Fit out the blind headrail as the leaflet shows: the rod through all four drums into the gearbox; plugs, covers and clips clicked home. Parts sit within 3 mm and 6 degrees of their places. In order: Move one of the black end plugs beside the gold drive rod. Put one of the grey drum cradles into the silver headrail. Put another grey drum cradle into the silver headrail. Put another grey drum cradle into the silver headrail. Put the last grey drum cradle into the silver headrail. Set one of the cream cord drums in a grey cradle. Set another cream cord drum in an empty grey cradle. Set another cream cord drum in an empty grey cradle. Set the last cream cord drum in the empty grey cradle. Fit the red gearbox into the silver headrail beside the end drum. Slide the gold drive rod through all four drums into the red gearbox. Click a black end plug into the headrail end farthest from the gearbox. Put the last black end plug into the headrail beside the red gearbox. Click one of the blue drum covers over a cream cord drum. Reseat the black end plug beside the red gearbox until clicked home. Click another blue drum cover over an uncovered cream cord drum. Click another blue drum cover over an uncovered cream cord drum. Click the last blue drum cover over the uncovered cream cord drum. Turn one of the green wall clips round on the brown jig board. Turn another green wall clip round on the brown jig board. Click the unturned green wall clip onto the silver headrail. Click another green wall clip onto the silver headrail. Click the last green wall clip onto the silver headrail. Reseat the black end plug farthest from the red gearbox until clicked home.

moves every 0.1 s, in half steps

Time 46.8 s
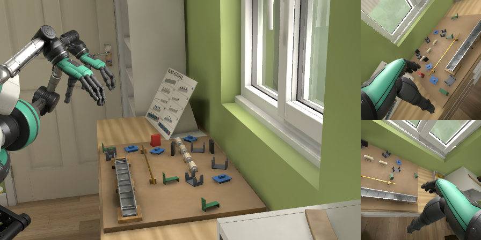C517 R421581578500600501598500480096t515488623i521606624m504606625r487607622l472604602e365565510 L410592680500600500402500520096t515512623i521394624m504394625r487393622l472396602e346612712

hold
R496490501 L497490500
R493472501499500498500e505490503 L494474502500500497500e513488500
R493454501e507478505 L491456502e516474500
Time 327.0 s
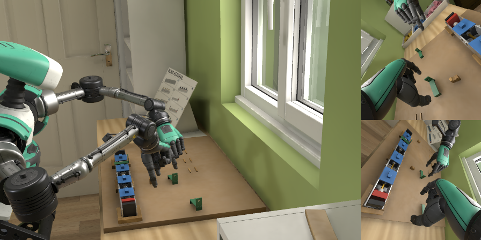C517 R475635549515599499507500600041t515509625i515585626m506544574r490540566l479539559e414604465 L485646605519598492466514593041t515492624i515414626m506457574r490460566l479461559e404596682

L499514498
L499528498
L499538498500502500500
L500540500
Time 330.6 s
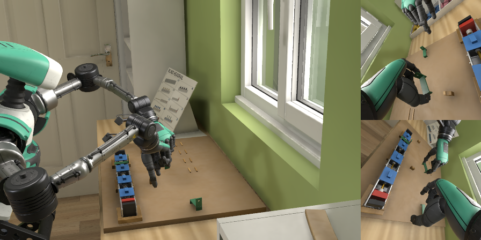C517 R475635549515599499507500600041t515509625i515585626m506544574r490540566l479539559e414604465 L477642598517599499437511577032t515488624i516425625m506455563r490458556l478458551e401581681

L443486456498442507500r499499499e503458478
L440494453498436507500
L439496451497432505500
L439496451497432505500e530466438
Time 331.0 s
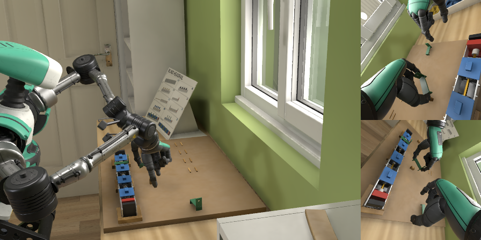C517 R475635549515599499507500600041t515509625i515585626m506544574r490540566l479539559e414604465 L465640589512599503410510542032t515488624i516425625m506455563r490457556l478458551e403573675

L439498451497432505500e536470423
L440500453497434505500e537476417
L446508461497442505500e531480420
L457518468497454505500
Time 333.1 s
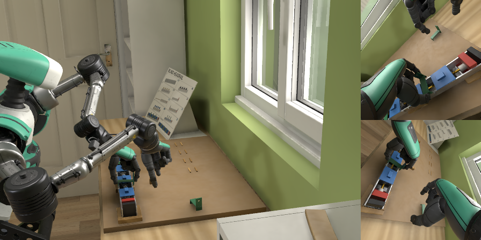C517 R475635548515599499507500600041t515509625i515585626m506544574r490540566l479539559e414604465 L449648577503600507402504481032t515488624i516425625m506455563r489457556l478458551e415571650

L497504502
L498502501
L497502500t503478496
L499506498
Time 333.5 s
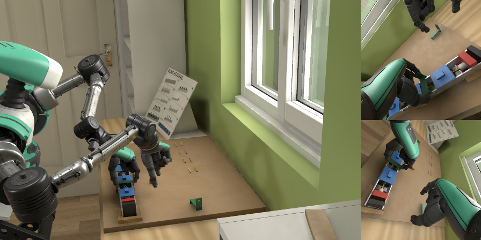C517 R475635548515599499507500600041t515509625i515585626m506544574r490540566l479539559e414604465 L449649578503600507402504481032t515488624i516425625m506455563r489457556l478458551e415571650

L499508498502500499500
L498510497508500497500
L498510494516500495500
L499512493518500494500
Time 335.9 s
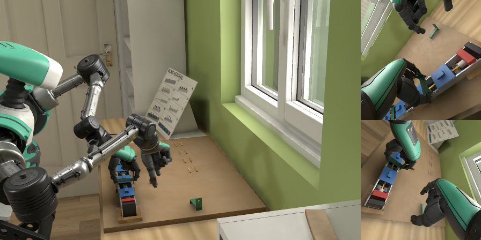C517 R475635548515599499507500600041t515509625i515585626m506544574r490540566l479539559e414604465 L449647577501598518401503485032t516488624i516425625m506455562r489457556l478458551e415570645

L498498501487498500500
L498502501488498501500
L498508501
L498510501t500478497
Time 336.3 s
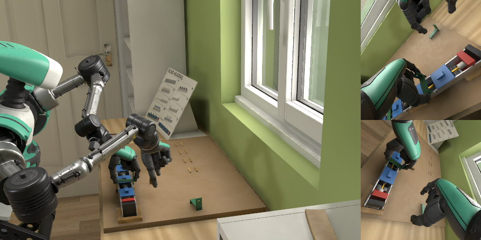C517 R475635549515599499507500600041t515509625i515585626m506544574r490540566l479539559e414604465 L449648577500599511401502483032t516488624i516425625m506455562r489457556l478458551e415571649

L497506502
L497502502
L498502501
L500504500
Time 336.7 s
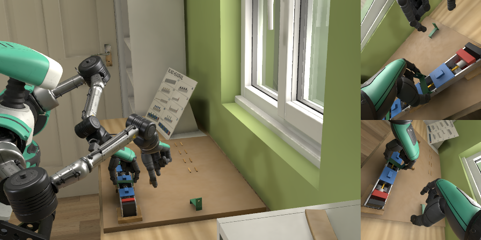C517 R475635548515599499507500600041t515509625i515585626m506544574r490540566l479539559e414604465 L449649578500599511401502483032t515488624i516425625m506455562r489457556l478458551e415572649

L499506498
L499510498503500498500
L498510497509500495500e503494475
L500500500500500500500
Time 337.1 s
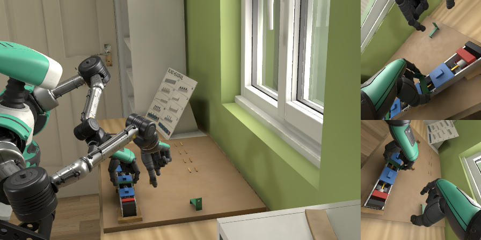C517 R475635549515599499507500600041t515509625i515585626m506544574r490540566l479539559e414604465 L449650578502599513402504483032t515488624i516425625m506455562r489457556l478458551e416571647

hold
hold
hold
hold
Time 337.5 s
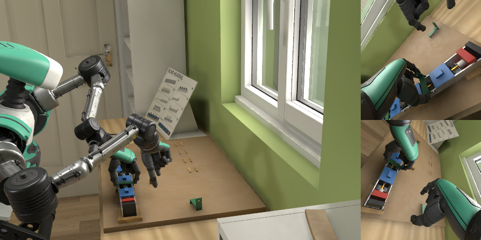C517 R475635549515599499507500600041t515509625i515585626m506544574r490540566l479539559e414604465 L449650578501599512401503483032t515488624i516425625m506455562r489457556l478458551e416572648

hold
hold
hold
hold
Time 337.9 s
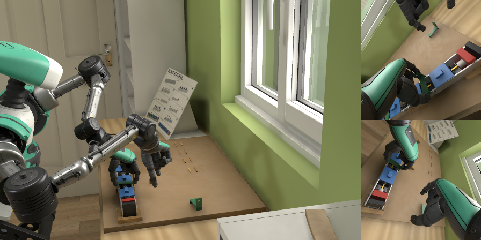C517 R475635549515599499507500600041t515509625i515585626m506544574r490540566l479539559e414604465 L449650578501599512401503483032t515488624i516425625m506455562r489457556l478458551e416572648

hold
hold
L500496500
L500490500
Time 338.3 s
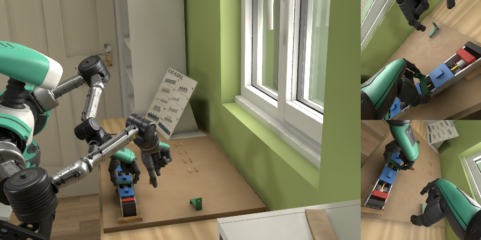C517 R475635548515599499507500600041t515509625i515585626m506544574r490540566l479539559e414604465 L449650578501599512401503483032t515488624i516425625m506455562r489457556l478458551e416571648

L500488500
L499488498
L499488498
L500490500497500500500
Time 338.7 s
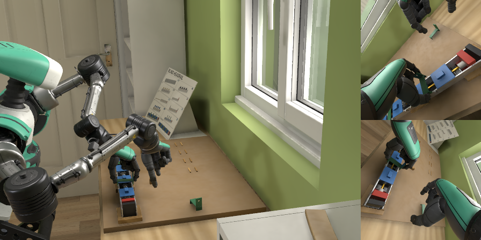C517 R475635548515599499507500600041t515509625i515585626m506544574r490540566l479539559e414604465 L449647577501599512401503483032t515488624i516425625m506455562r489457556l478458551e415571648

L502496503492498496500
L502500503489496496500
L500502503
hold
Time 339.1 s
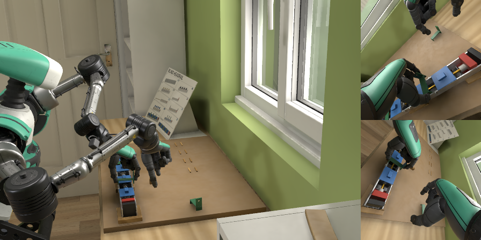C517 R475635549515599499507500600041t515509625i515585626m506544574r490540566l479539559e414604465 L449647578502600506402504481032t515488624i516425625m506455562r489457556l478458551e415571651

hold
Lt503478497
hold
L500500500506500501500
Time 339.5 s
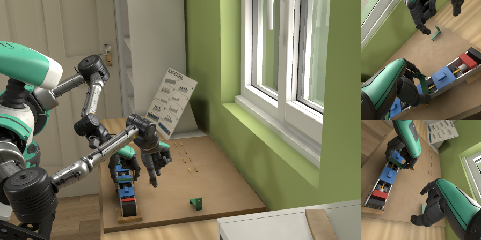C517 R475635548515599499507500600041t515509625i515585626m506544574r490540566l479539559e414604465 L449647578502600506402504481032t516488624i516425625m506455562r489457556l478458551e415571651

L502504499511500504500
L502508499
L500510500504500502500
L500508503
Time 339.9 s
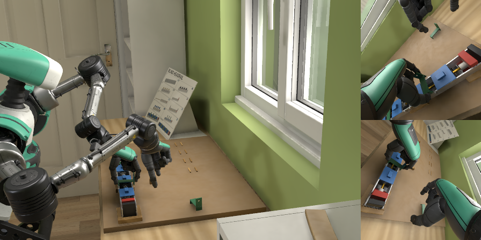C517 R475635548515599499507500600041t515509625i515585626m506544574r490540566l479539559e414604465 L449648578500599512402503481032t516488624i516425625m506455562r489457556l478458551e416572648

L497506502
hold
L497502500
L497504500
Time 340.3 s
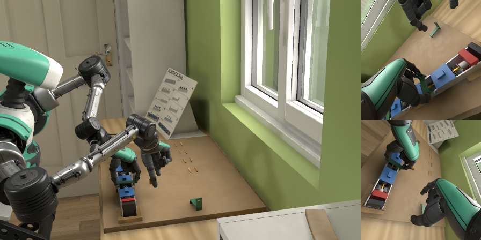C517 R475635548515599499507500600041t515509625i515585626m506544574r490540566l479539559e414604465 L449649578500599512402503481032t516487624i516425625m506455562r489457556l478458551e416572648

L497506500
L499508498504500499500
L498512497512500496500t500478496
L496514495518500494500
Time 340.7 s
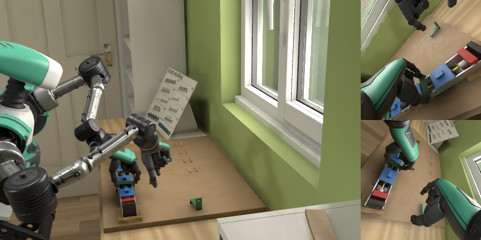C517 R475635549515599499507500600041t515509625i515585626m506544574r490540566l479539559e414604465 L449650578502599515402505481032t515487624i516425625m506455562r489457556l478458551e416572646

L501498502494500502500
Lt502480497
hold
hold
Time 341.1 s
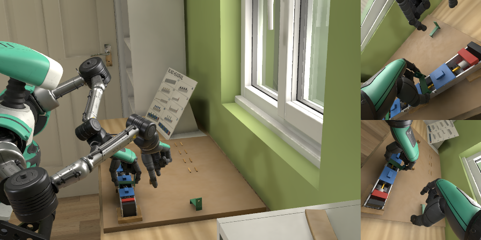C517 R475635549515599499507500600041t515509625i515585626m506544574r490540566l479539559e414604465 L449650578501599512402503481032t515486624i516424625m506455562r489457556l478458551e416573648

L499498498502500499500
L499500498
hold
hold
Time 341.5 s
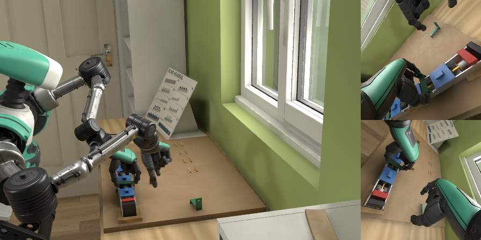C517 R475635548515599499507500600041t515509625i515585626m506544574r490540566l479539559e414604465 L449650578501599513402504481032t515486624i516424625m506455562r489457556l478458551e416572647

L500498500
L500492500
L500488500
L500488500
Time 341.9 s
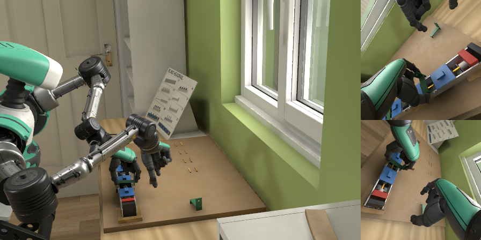C517 R475635548515599499507500600041t515509625i515585626m506544574r490540566l479539559e414604465 L449649578501599513402503481032t515487624i516424625m506455562r489457556l478458551e416572647

L499488498
L499488498
L500494500498500497500
L500500500493500495500
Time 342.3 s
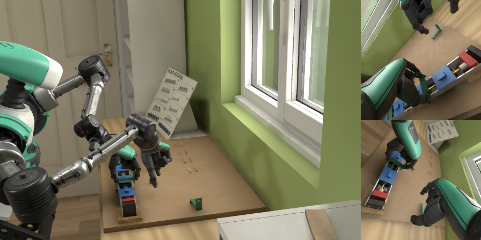C517 R475635548515599499507500600041t515509625i515585626m506544574r490540566l479539559e414604465 L449647578502599512402504481032t515487624i516424625m506455562r489457556l478458551e415571648

L497502500493500495500
hold
hold
hold
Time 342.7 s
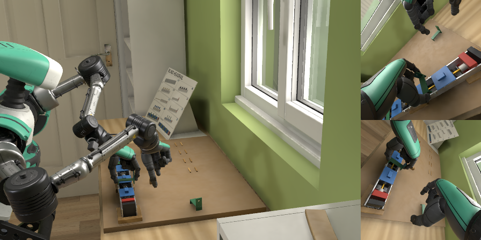C517 R475635548515599499507500600041t515509625i515585626m506544574r490540566l479539559e414604465 L449647577504599510402506481032t515487624i516424625m506455562r489457556l478458551e415572649

L500500500501500502500
L499500498504502502500
L498502497
L499506498
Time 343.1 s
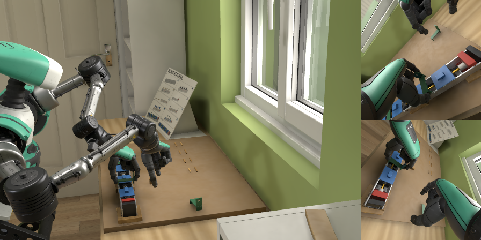C517 R475635548515599499507500600041t515509625i515585626m506544574r490540566l479539559e414604465 L449647577503599511402505482032t515487624i516424625m506455562r489457556l478458551e416572648

L498510501
L497508502
hold
L497502500
